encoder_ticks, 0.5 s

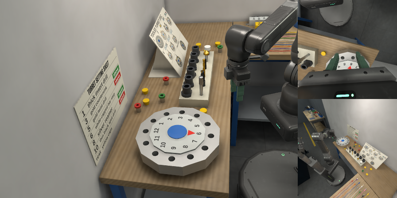R joints -29 11 95 0 75 31, 411 120 240, 0 1 -100, 5 100 1, 52. Torso joints 454. Base. Camera 781 919 895, -5 -80 -60, -98 16 -13
1721,2169,3124,2053,2897,2404,52,454,0,0,2048

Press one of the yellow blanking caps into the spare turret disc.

1911,2106,3233,2047,2855,2249,52,454,0,0,2048
